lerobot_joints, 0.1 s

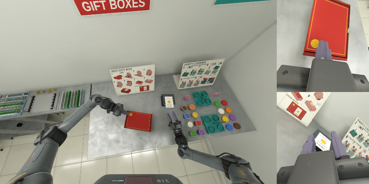R joints 6 43 -90 74 78 10 11, 371 -278 1007, 97 25 0, 17 -65 74, 40. L joints 29 36 -54 82 -67 3 16, 373 95 1007, -20 -69 -70, -98 15 14, 0. Torso joints 697. Base. Head 0 66. Camera 220 0 1807, 41 0 -91, 0 -100 0
{"right_j1.pos": 5.5, "right_j2.pos": 43.1, "right_j3.pos": -89.8, "right_j4.pos": 73.7, "right_j5.pos": 77.8, "right_j6.pos": 9.8, "right_j7.pos": 11.1, "right_grip.pos": 43, "left_j1.pos": 29.1, "left_j2.pos": 36.4, "left_j3.pos": -54.0, "left_j4.pos": 82.0, "left_j5.pos": -67.3, "left_j6.pos": 2.8, "left_j7.pos": 15.6, "left_grip.pos": 0, "t1.pos": 696.7, "forward.pos": 0.0, "left.pos": 0.0, "turn_left.pos": 0.0, "pan.pos": -0.1, "tilt.pos": 65.9}

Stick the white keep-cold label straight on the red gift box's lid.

{"right_j1.pos": 0.7, "right_j2.pos": 40.1, "right_j3.pos": -82.3, "right_j4.pos": 71.3, "right_j5.pos": 78.1, "right_j6.pos": 9.7, "right_j7.pos": 5.9, "right_grip.pos": 43, "left_j1.pos": 29.1, "left_j2.pos": 36.3, "left_j3.pos": -54.0, "left_j4.pos": 81.8, "left_j5.pos": -67.2, "left_j6.pos": 2.8, "left_j7.pos": 15.5, "left_grip.pos": 0, "t1.pos": 697.7, "forward.pos": 0.0, "left.pos": 0.0, "turn_left.pos": 0.0, "pan.pos": -0.1, "tilt.pos": 65.9}
